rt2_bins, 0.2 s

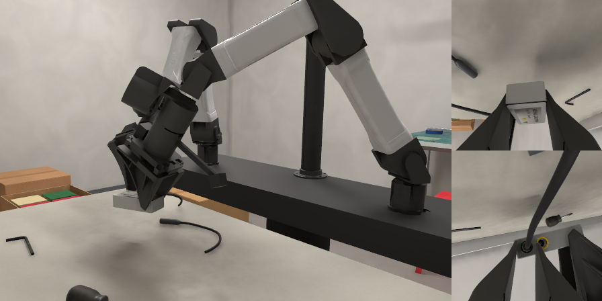R 435 -83 882, 71 47 -52, -35 88 33, 22. L 446 -8 883, 19 -52 -83, 94 35 -1, 41. Camera 844 609 1100, -68 -72 -16, -73 69 1

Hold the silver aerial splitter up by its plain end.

0 127 128 129 128 128 128 172 128 128 126 128 128 129 148
